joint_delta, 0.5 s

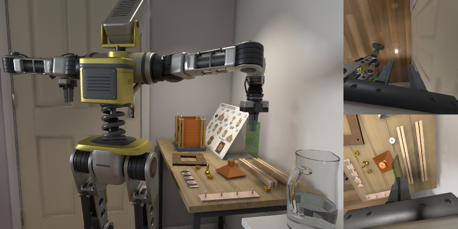R joints 74 117 -89 112 -88 76 -30, 214 -541 995, 0 0 -100, 43 -90 0, 3. L joints 81 100 -75 117 -86 95 114, 297 455 1070, 0 0 -100, 99 13 0, 39. Torso joints 488. Base. Camera -884 -468 1199, 96 26 -14, 26 -97 2

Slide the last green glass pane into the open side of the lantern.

R517356602577498609730497 L500500500500500499500500 B500500500
